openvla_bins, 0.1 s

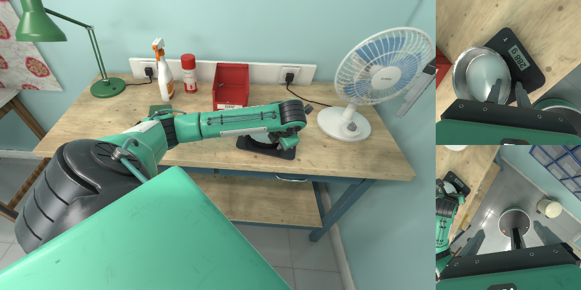R 328 -22 308, 0 67 74, 65 56 -51, 110. L 215 -11 796, 7 33 94, 44 84 -32, 32. Camera 632, 0 -67 -74

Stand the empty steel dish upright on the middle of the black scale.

128 128 128 128 128 128 255 128 127 126 128 128 128 73
